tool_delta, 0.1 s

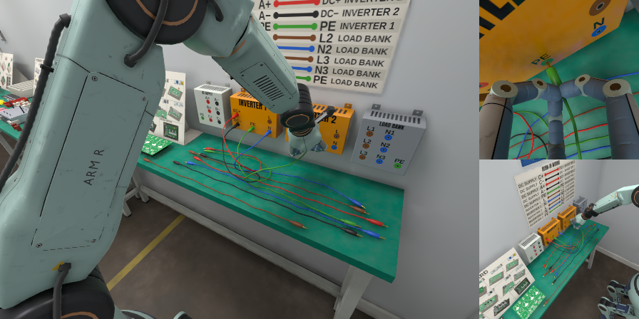R 191 397 598, 33 79 52, 2 55 -84, 0, tips 0 -5 130, 9 4 132, -10 0 133. Camera 519, -4 58 81, 100 6 0

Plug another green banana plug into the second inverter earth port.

R502495504500500500501t500508493i482489484m520497485
